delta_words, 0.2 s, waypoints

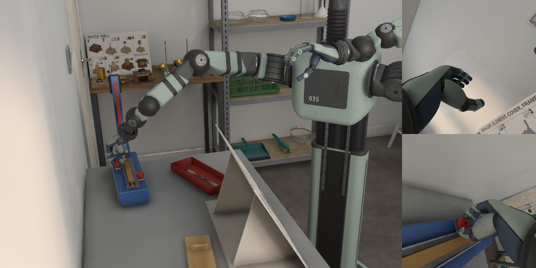R -317 672 1444, 0 100 1, -83 0 56, 19, tips 12 22 104, 20 54 105, 5 53 105, -8 35 48. L 235 303 1188, -73 64 -24, 60 77 20, 49, tips 12 -8 104, 17 -70 105, 4 -70 105, -11 -71 102. Base. Camera 755, -1 37 93, 100 4 0

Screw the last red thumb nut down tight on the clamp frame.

R left 1 ccw 4 open 1t500499500i499500500m500500499r500500500 L right 0 tipaway 0 open 1t500500500i500500500m500500500r500500500 B500500500
